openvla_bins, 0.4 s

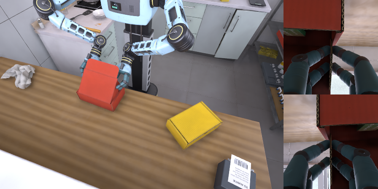R -320 -103 865, -34 94 -8, 92 31 -26, 0, tips 19 -6 131, 19 7 131, -19 7 131, -19 -6 131. L -132 -42 819, -32 94 -9, 93 30 -19, 0, tips 18 8 131, 19 -6 130, -19 -8 130, -19 6 130. Base. Camera 730, 1 -62 -79

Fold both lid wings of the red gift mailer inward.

128 127 128 128 128 127 0 128 128 128 128 128 128 128 129 129 128 129 127 128 128 128 128 128 128 0 128 128 128 128 128 128 128 128 128 128 128 128 128 128 128
